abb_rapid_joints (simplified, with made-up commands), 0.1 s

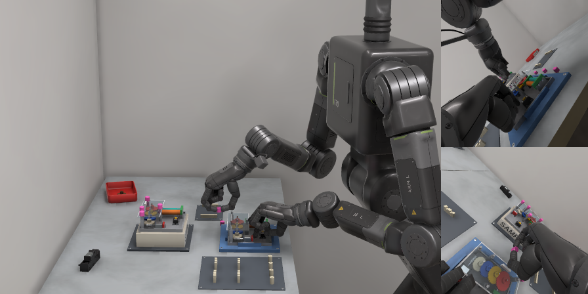R joints 2 21 -36 127 -9 -85 41, 358 -119 73, 7 0 -100, 100 -1 7, 1, tips 18 35 106, 18 58 108, 6 45 63, -10 42 56, -22 42 51. L joints -10 20 -60 113 -54 -34 52, 265 -62 29, 52 -25 -82, -64 53 -56, 0, tips 21 -44 80, 17 -48 125, 6 -44 74, -10 -40 66, -22 -39 59. Torso joints 357. Base. Camera 614 1689 762, -14 -95 -27, -99 14 0
T_ROB_R: MoveAbsJ [2.3,20.8,-35.5,127.3,-8.8,-84.8,41.1], v10, fine, tool0;
T_ROB_R: g_MoveTo 0.8;
T_ROB_R: Set_thumb [17.8,35.3,106.4];
T_ROB_R: Set_index [18.3,57.7,108.5];
T_ROB_R: Set_middle [6.4,44.6,62.6];
T_ROB_R: Set_ring [-9.9,42.3,56.1];
T_ROB_R: Set_little [-21.7,41.7,50.6];
T_ROB_L: MoveAbsJ [-10.2,20.3,-59.7,113.4,-53.8,-34.1,52.2], v10, fine, tool0;
T_ROB_L: g_MoveTo 0.0;
T_ROB_L: Set_thumb [21.0,-44.1,80.4];
T_ROB_L: Set_index [17.1,-48.2,124.6];
T_ROB_L: Set_middle [5.8,-43.8,74.1];
T_ROB_L: Set_ring [-10.0,-40.0,65.7];
T_ROB_L: Set_little [-22.2,-38.5,59.4];
Set_torso [357.2];
Set_base [0.0,0.0,0.0];

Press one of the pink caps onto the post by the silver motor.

T_ROB_R: MoveAbsJ [2.3,14.5,-41.9,125.8,-16.4,-87.6,42.4], v300, fine, tool0;
T_ROB_R: g_MoveTo 0.0;
T_ROB_R: Set_thumb [20.3,56.1,92.5];
T_ROB_R: Set_index [23.3,36.9,93.5];
T_ROB_R: Set_middle [6.5,44.6,62.5];
T_ROB_R: Set_ring [-10.4,41.8,56.8];
T_ROB_R: Set_little [-21.0,40.9,51.2];
T_ROB_L: Set_thumb [21.2,-44.3,79.7];
T_ROB_L: Set_index [16.7,-48.2,125.0];
T_ROB_L: Set_middle [5.8,-43.8,74.0];
T_ROB_L: Set_ring [-10.1,-40.1,65.8];
T_ROB_L: Set_little [-22.1,-38.5,59.4];
